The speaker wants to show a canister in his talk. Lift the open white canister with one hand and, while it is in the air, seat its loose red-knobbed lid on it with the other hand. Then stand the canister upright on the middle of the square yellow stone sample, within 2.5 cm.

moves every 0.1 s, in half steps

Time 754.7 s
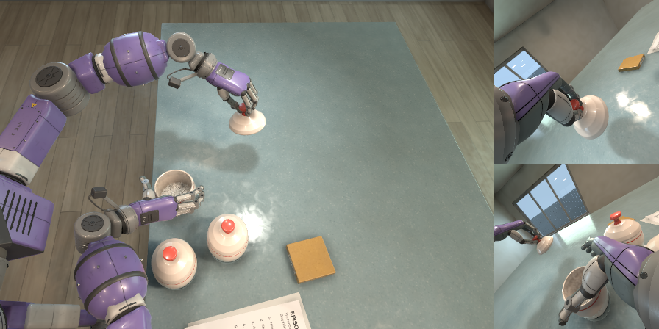C559 R464690343513545588599500485096t515476616i521622613m504624612r487622612e466659239 L507673391535593495412535533006t515462622i522440625m504442625r488445622e403647378

R499556504498500499500t500498499i500498503m500497504r500497503e489474524
R501558503498500499500t500496498i500499502m500498503e487476525
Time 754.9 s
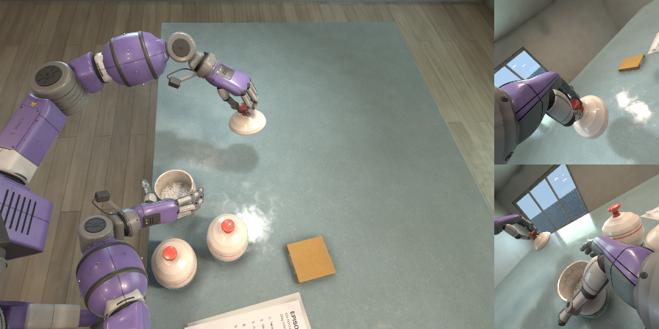C559 R464696343513545588599500485096t515473614i521620615m504621616r487620614e465656241 L507673391535593495412535533006t515462622i522440625m504442625r488445622e403647378

R501554503t500501501i500498502m500498502e486480527
R501538503t500504502i500498501m500499500e488486521
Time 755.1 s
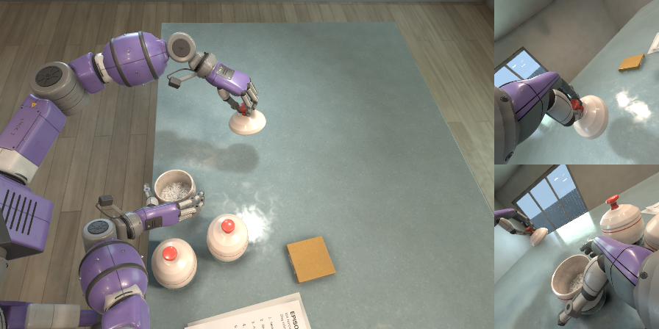C559 R464701344513545588599500485096t515474615i521619616m504620617r487619614e464654244 L507673391535593495412535533006t515462622i522440625m504442625r488445622e403647378

R502526501t500515506i500490504m500494502e491494516
R502512501t500501501i500499501m500499501e497496505
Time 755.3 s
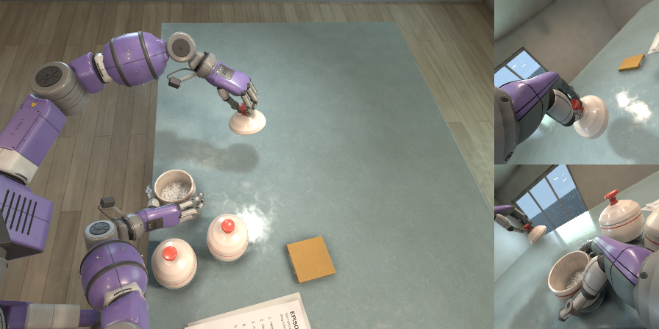C559 R464703344513545588599500485096t515481618i521614618m504617617r487619614e463653245 L507673391535593495412535533006t515462622i522440625m504442625r488445622e403647378

Rt500506502i500496502m500498501e498498503
Rt500506502i500496501m500498500r500494504 L500498500
